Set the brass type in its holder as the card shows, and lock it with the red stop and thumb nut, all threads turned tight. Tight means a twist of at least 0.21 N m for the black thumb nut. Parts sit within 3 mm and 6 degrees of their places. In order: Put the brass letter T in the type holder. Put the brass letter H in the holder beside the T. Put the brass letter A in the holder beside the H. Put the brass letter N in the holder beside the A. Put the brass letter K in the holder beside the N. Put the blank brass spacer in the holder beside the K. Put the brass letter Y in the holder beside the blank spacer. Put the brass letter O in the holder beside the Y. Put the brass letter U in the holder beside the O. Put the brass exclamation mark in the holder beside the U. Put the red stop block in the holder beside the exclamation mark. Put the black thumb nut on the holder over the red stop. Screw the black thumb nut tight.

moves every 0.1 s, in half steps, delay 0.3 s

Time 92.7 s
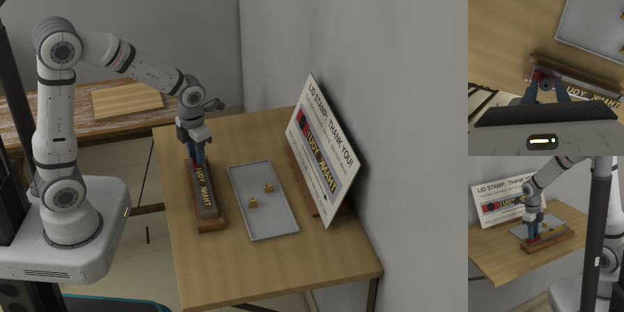C540 R457796599500600500559500420034e391681567

R500498500500376500500
R500500500500374500500
R498500499500374500500
R500500500500374500500
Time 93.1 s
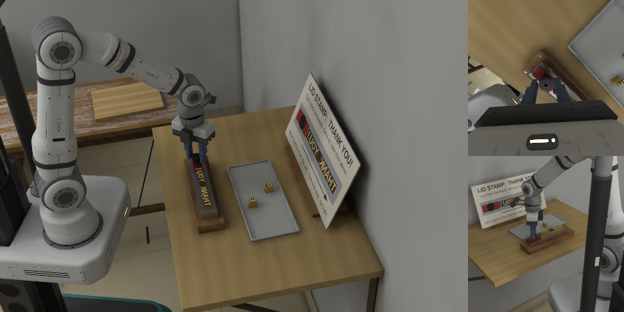C540 R457796599500600500592500461034e391681567

R500500500500374500500
R500500500500376500500
R500500500500376500500
R500498500500374500500
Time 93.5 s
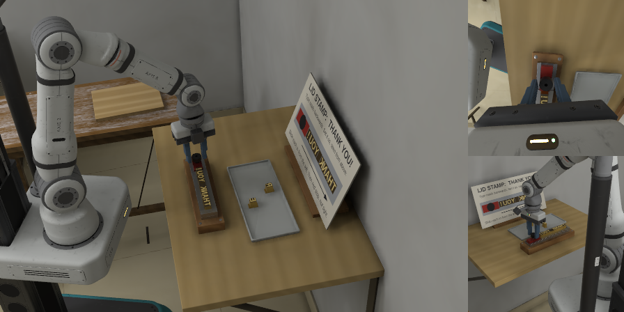C540 R457796599500600500588500547034e390681567

R500500500499374502500
R500500500497374500500
R500500500498374499500
R500498500500374500500
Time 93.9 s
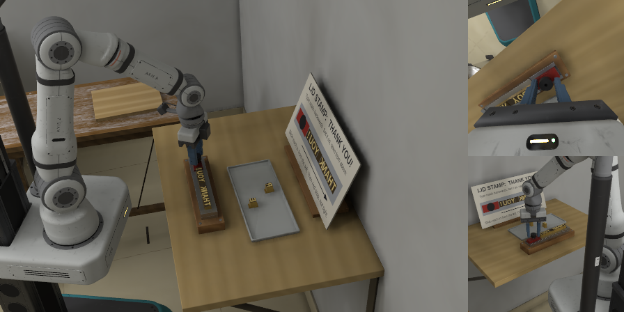C540 R457796599500600501519499598034e390681567

R500500500500374500500
R500500500500374500500
R498500499500374500500
R498500499500376500500
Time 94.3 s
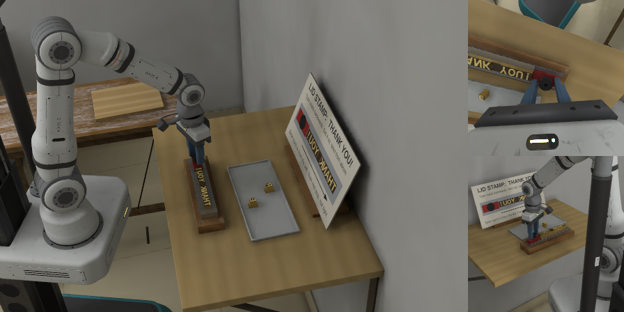C540 R457796599500600500436500577034e390681567

R500500500500376500500
R500500500498374499500
R500500500498374499500
R500500500500374500500
